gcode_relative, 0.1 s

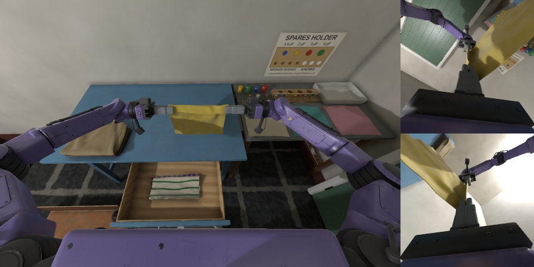R 534 -110 1119, -1 100 0, -86 -1 50, 2. L 532 117 1120, 1 -100 0, 87 1 -50, 2. Base. Head 0 55. Camera 122 0 1540, 57 0 -82, 0 -100 0

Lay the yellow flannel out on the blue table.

T1 G91 G1 X-1.7 Y0.0 Z-0.2 A0.0 B-4.4 C0.0 S0.3
T2 G91 G1 X-0.8 Y0.1 Z-0.3 A0.0 B-3.9 C0.0 S1.1
